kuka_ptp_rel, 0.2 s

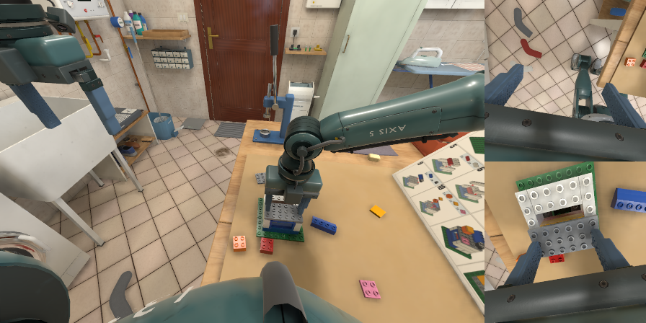R joints 114 20 -119 111 -75 64 79, 384 -49 105, 1 0 -100, 5 -100 0, 70. L joints -6 121 32 113 128 -98 36, 333 328 336, 0 0 -100, 0 -100 0, 110. Torso joints 372. Base. Camera 112 14 487, 74 12 -66, 16 -99 0

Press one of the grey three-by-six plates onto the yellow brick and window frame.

R: PTP_REL {A1 -0.24, A2 -0.06, A3 -0.17, A4 -0.02, A5 -0.29, A6 -0.21, A7 0.12}
